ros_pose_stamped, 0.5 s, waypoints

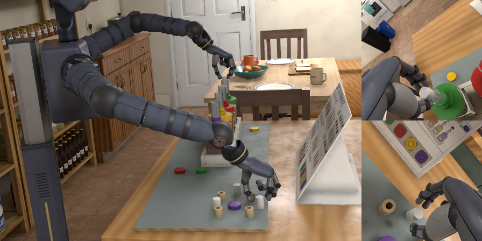R 505 -645 49, 0 0 -100, 99 -12 0, 34, tips 15 22 125, 24 71 125, 6 71 125, -10 40 66, -22 39 60. L 652 89 248, 3 2 -100, -96 29 -2, 18, tips 16 -30 125, 24 -63 126, 6 -62 125, -10 -43 56, -22 -42 51. Base. Camera 29 -1897 669, 20 94 -28, 97 -23 -8
right_pose: {position: {x: 0.5050, y: -0.6452, z: 0.0490}, orientation: {x: 0.748, y: 0.664, z: -0.001, w: 0.001}}
right_gripper: {position: 0.0345}
right_thumb: {thumb_x: 0.0147, thumb_y: 0.0217, thumb_z: 0.1245}
right_index: {index_x: 0.0239, index_y: 0.0712, index_z: 0.1255}
right_middle: {middle_x: 0.0063, middle_y: 0.0712, middle_z: 0.1250}
right_ring: {ring_x: -0.0098, ring_y: 0.0400, ring_z: 0.0663}
right_little: {little_x: -0.0216, little_y: 0.0387, little_z: 0.0595}
left_pose: {position: {x: 0.6520, y: 0.0893, z: 0.2481}, orientation: {x: -0.597, y: 0.802, z: 0.000, w: 0.019}}
left_gripper: {position: 0.0180}
left_thumb: {thumb_x: 0.0160, thumb_y: -0.0295, thumb_z: 0.1246}
left_index: {index_x: 0.0242, index_y: -0.0629, index_z: 0.1255}
left_middle: {middle_x: 0.0057, middle_y: -0.0621, middle_z: 0.1247}
left_ring: {ring_x: -0.0104, ring_y: -0.0432, ring_z: 0.0556}
left_little: {little_x: -0.0219, little_y: -0.0416, little_z: 0.0507}
base: {forward: 0.0000, left: 0.0000, turn_left: 0.000}

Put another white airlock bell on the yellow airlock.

right_pose: {position: {x: 0.5052, y: -0.6449, z: 0.0495}, orientation: {x: 0.748, y: 0.664, z: -0.001, w: 0.003}}
right_gripper: {position: 0.0175}
right_thumb: {thumb_x: 0.0148, thumb_y: 0.0305, thumb_z: 0.1246}
right_index: {index_x: 0.0239, index_y: 0.0613, index_z: 0.1255}
right_middle: {middle_x: 0.0063, middle_y: 0.0623, middle_z: 0.1250}
right_ring: {ring_x: -0.0099, ring_y: 0.0400, ring_z: 0.0657}
right_little: {little_x: -0.0214, little_y: 0.0386, little_z: 0.0595}
left_pose: {position: {x: 0.6112, y: 0.1520, z: 0.2813}, orientation: {x: -0.597, y: 0.802, z: 0.000, w: 0.019}}
left_gripper: {position: 0.0318}
left_thumb: {thumb_x: 0.0149, thumb_y: -0.0230, thumb_z: 0.1246}
left_index: {index_x: 0.0241, index_y: -0.0700, index_z: 0.1256}
left_middle: {middle_x: 0.0058, middle_y: -0.0703, middle_z: 0.1258}
left_ring: {ring_x: -0.0104, ring_y: -0.0406, ring_z: 0.0635}
left_little: {little_x: -0.0210, little_y: -0.0393, little_z: 0.0576}
